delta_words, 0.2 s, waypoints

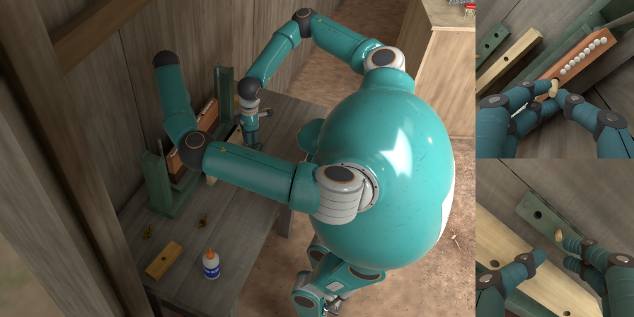R 31 1082 1023, 0 100 1, 33 1 -94, 17, tips 0 -18 145, 12 17 146, -12 16 146. L -175 947 955, 8 100 -4, -94 6 -35, 0, tips 0 7 145, 12 -11 147, -12 -2 144. Base. Camera 1162, 0 75 66, 100 0 0

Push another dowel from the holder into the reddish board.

R right 0 open 1t500500500i500500500 L left 1 down 6 tipaway 0t500493497i500513495m500502499
